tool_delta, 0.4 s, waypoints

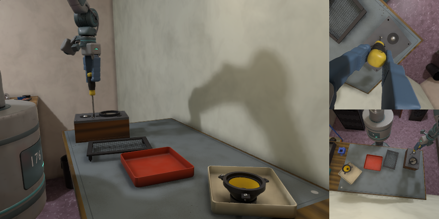R -314 83 1104, 0 100 0, -71 0 70, 30. Base. Camera 1140, 0 19 98, 100 2 0

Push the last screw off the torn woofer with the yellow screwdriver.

R504500500499500500470 B499499500
